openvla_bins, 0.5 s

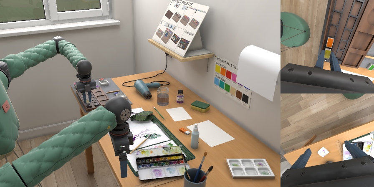R -68 241 1052, 2 90 43, -24 -41 88, 110. L -312 41 1794, 2 90 43, 92 -18 34, 18. Base. Camera 857, -2 -90 -43

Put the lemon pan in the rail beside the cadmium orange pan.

128 128 128 128 128 128 255 128 129 128 128 128 128 0 128 128 128
